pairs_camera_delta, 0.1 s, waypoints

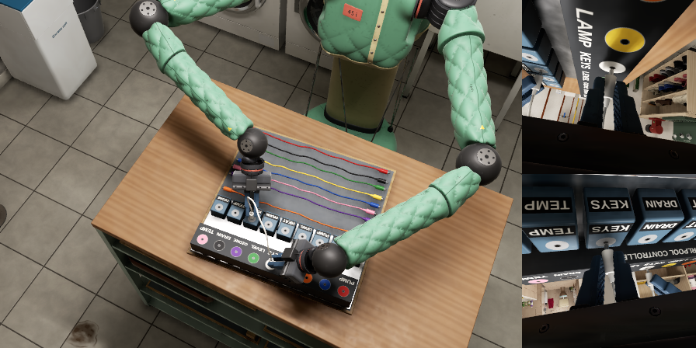R -28 113 1618, -2 97 26, 100 2 -3, 12. L 37 246 1525, -65 13 75, -37 81 -47, 12. Base. Camera 1541, -1 -50 -86

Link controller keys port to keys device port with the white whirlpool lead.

R: position x=+0 y=+5 z=+9 rotation rx=+0.0 ry=-0.3 rz=-0.4 grip=-12 | L: position x=+0 y=+5 z=+9 grip=-12 | base forward=+1 left=+0 turn_left=+0.0
